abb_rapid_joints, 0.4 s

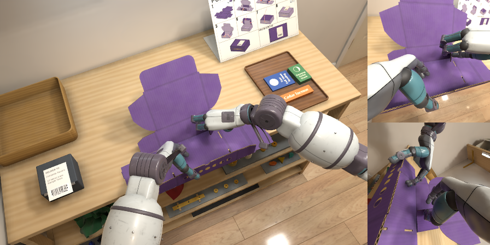R joints 51 24 -40 92 53 -44 -43, 792 9 874, 50 14 -86, 29 91 31, 24, tips 23 41 150, 30 82 153, 6 90 153. L joints 48 38 -38 98 56 -67 50, 697 125 843, -26 -53 -81, -95 -2 32, 85, tips 21 -3 154, 30 -109 155, 8 -109 153. Torso joints 514. Base. Camera 272 272 1808, 51 -17 -84, -39 -92 -5
T_ROB_R: MoveAbsJ [51.3,24.3,-40.3,92.1,52.7,-44.1,-43.4], vmax, fine, tool0;
T_ROB_R: g_MoveTo 24.2;
T_ROB_R: Set_thumb [22.8,41.5,150.0];
T_ROB_R: Set_index [29.6,82.0,152.5];
T_ROB_R: Set_middle [5.8,90.2,153.0];
T_ROB_L: MoveAbsJ [48.2,37.7,-37.8,97.6,55.8,-67.1,49.8], vmax, fine, tool0;
T_ROB_L: g_MoveTo 84.8;
T_ROB_L: Set_thumb [21.5,-3.5,153.6];
T_ROB_L: Set_index [29.5,-108.6,155.0];
T_ROB_L: Set_middle [8.1,-108.7,152.8];
Set_torso [514.1];
Set_base [0.0,0.0,0.0];

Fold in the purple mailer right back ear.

T_ROB_R: MoveAbsJ [47.2,24.6,-35.5,91.0,70.4,-38.8,-58.5], vmax, fine, tool0;
T_ROB_R: g_MoveTo 49.8;
T_ROB_R: Set_thumb [21.1,19.6,154.3];
T_ROB_R: Set_index [29.6,89.2,154.4];
T_ROB_R: Set_middle [5.8,89.2,154.8];
T_ROB_L: MoveAbsJ [48.2,37.4,-38.1,97.0,56.3,-67.9,50.1], vmax, fine, tool0;
T_ROB_L: g_MoveTo 84.0;
T_ROB_L: Set_thumb [21.4,-4.6,153.7];
T_ROB_L: Set_index [29.5,-108.9,155.0];
T_ROB_L: Set_middle [6.1,-108.4,154.3];
Set_base [0.1,0.0,0.0];
